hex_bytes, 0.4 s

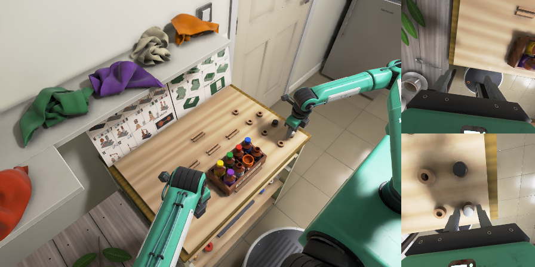R 386 913 717, 0 100 0, 73 0 68, 40. L -46 769 289, 0 100 0, 73 0 68, 80. Base. Camera 953, -2 79 62, 100 3 0

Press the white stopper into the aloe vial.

7F87FA800800800800E3280080080080080080045A800800800
